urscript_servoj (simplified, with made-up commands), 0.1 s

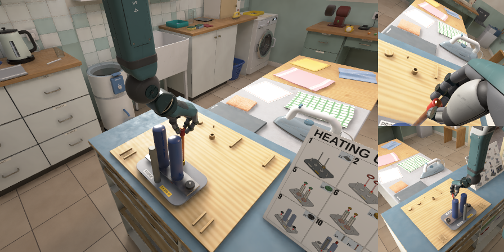R joints 2 59 119 -36 19, 548 7 186, 6 20 -98, 95 -30 0, 10, tips 15 35 125, 24 60 126, 6 60 126. Torso joints 971. Base. Camera 204 -392 592, 55 58 -60, 72 -69 -2
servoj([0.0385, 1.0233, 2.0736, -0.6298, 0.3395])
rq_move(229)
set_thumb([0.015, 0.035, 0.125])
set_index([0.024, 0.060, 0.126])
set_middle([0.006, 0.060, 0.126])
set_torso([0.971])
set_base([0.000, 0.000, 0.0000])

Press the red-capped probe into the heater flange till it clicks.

servoj([0.0366, 1.0249, 2.0771, -0.6328, 0.3388])
rq_move(255)
set_thumb([0.016, 0.047, 0.122])
set_index([0.023, 0.055, 0.124])
set_middle([0.006, 0.054, 0.123])
set_base([0.000, 0.000, 0.0002])
